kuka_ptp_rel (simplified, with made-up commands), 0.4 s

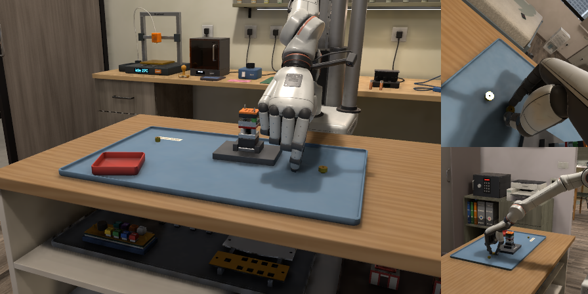R joints -13 20 104 -17 22 10, 702 151 26, 2 0 -100, 99 12 2, 4, tips 21 47 176, 23 82 178, 9 64 89, -14 60 80, -31 60 72. Torso joints 372. Base. Camera 1500 342 312, -87 -40 -30, -42 91 1

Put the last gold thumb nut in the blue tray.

GRIP(4.9)
SET_thumb({thumb_x -0.7, thumb_y -9.1, thumb_z 1.8})
SET_index({index_x -0.9, index_y 7.8, index_z 2.0})
SET_ring({ring_x 0.2, ring_y -0.5, ring_z -0.3})
